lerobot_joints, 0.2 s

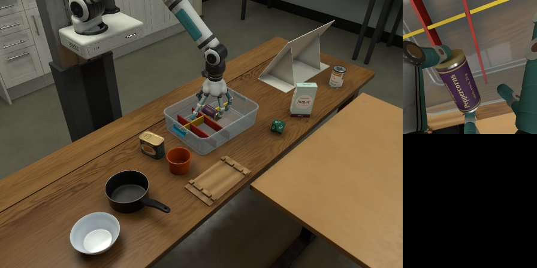R joints -16 52 82 0 45 1, 655 169 135, 0 0 -100, 97 26 -1, 88, tips 0 -52 147, 111 -36 131, 30 42 147, -31 43 147, -113 -37 129. Torso joints 754. Base. Camera 1462 -750 1011, -53 56 -64, 72 70 1
{"j1.pos": -15.7, "j2.pos": 52.5, "j3.pos": 82.5, "j4.pos": 0.0, "j5.pos": 45.2, "j6.pos": 0.7, "grip.pos": 56, "thumb_x.pos": 0.0, "thumb_y.pos": -52.4, "thumb_z.pos": 146.5, "index_x.pos": 110.6, "index_y.pos": -35.8, "index_z.pos": 131.3, "middle_x.pos": 30.2, "middle_y.pos": 41.9, "middle_z.pos": 146.8, "ring_x.pos": -30.7, "ring_y.pos": 42.7, "ring_z.pos": 146.5, "little_x.pos": -113.3, "little_y.pos": -36.9, "little_z.pos": 128.7, "t1.pos": 754.5, "forward.pos": 0.0, "left.pos": 0.0, "turn_left.pos": 0.0}

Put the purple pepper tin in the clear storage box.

{"j1.pos": -15.6, "j2.pos": 56.7, "j3.pos": 80.4, "j4.pos": 0.2, "j5.pos": 43.7, "j6.pos": 0.8, "grip.pos": 47, "thumb_x.pos": 0.0, "thumb_y.pos": -42.0, "thumb_z.pos": 144.6, "index_x.pos": 113.7, "index_y.pos": -36.9, "index_z.pos": 128.1, "middle_x.pos": 30.3, "middle_y.pos": 42.2, "middle_z.pos": 146.8, "ring_x.pos": -24.7, "ring_y.pos": 27.7, "ring_z.pos": 143.5, "little_x.pos": -113.4, "little_y.pos": -36.5, "little_z.pos": 128.5, "t1.pos": 754.5, "forward.pos": 0.0, "left.pos": 0.0, "turn_left.pos": 0.0}
